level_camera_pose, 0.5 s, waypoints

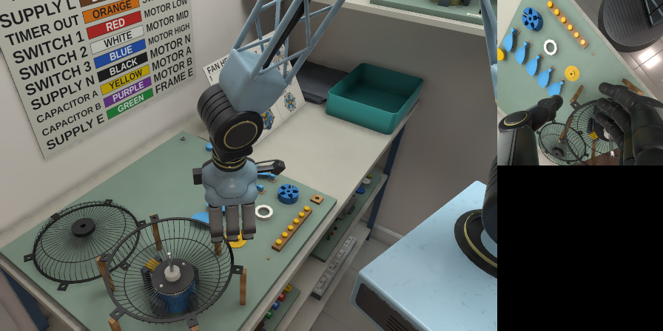R -31 584 567, -3 98 21, 14 22 -97, 61, tips 0 -43 176, 30 41 177, 0 41 178, -30 41 178. Base. Camera 763, 1 63 78, 100 -2 0
R492646392497598521514522403061t500500500i500500500m500500500r500500500 B500500500

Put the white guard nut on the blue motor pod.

R511658426500600502528502404062t500499500
